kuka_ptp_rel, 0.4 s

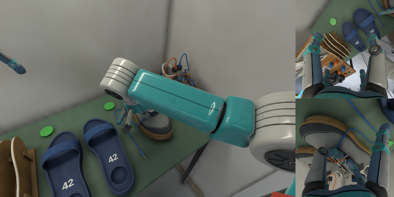R joints 12 3 -26 87 -19 -94 33, 419 -224 94, 25 -38 -89, 96 -4 28, 13, tips 0 -13 111, 93 0 111, 0 13 111, -92 0 112. L joints 74 30 -69 84 -101 89 -23, 479 88 312, 0 0 -100, 0 -100 0, 126, tips 0 73 123, 73 0 123, 0 -73 123, -73 0 123. Torso joints 665. Base. Head -36 44. Camera 142 -48 463, 58 -42 -70, -59 -81 0

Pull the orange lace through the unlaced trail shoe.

R: PTP_REL {A1 0.02, A2 0.14, A3 0.15, A4 -0.73, A5 0.14, A6 0.80, A7 0.11}
R: GRIP(11.2)
R: SET_thumb({thumb_x 0.0, thumb_y 2.0, thumb_z 0.0})
R: SET_middle({middle_x 0.0, middle_y -1.7, middle_z 0.0})
